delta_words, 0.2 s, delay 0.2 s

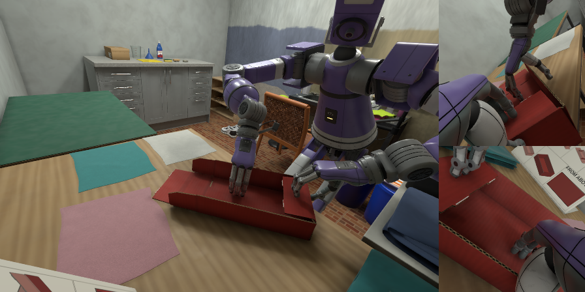R 108 386 511, 0 100 3, -24 3 -97, 85, tips 15 -3 124, 21 96 126, 4 97 125, -13 97 122. L 261 337 416, -33 94 8, 91 34 -22, 33, tips 16 -27 123, 21 -74 125, 4 -76 124, -12 -77 122. Base. Camera 406, 4 46 89, 100 -8 0

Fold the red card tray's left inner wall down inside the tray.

R down 2 near 1 tipaway 0 close 1t500500500i500500500m500499500r500500500 L right 1 down 11 near 2 tipnear 1 tipright 4 open 12t499510502i499497501m500500500r500500500 B500500500
